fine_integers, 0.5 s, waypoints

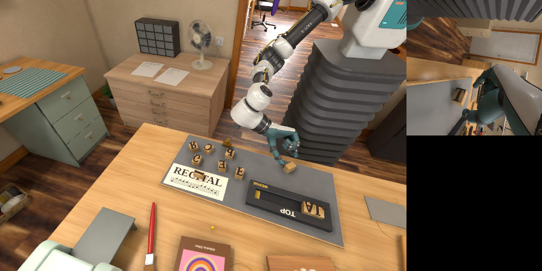R 459 -315 57, 62 49 -62, -62 79 0, 32, tips 15 14 124, 15 79 125, 7 43 74, -10 40 66, -21 39 60. Base. Camera 908 -552 559, -70 -9 -70, -15 99 2
45937,-31542,5679,-7363,21415,3615,3160,1530,1437,12422,1520,7871,12507,667,4323,7359,-975,4011,6573,-2089,3942,5953,0,0,0

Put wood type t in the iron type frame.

46251,-31274,3695,-7807,21420,3696,2398,1531,1759,12423,1521,7649,12508,567,4323,7459,-975,4011,6673,-2089,3842,5952,2,-19,0
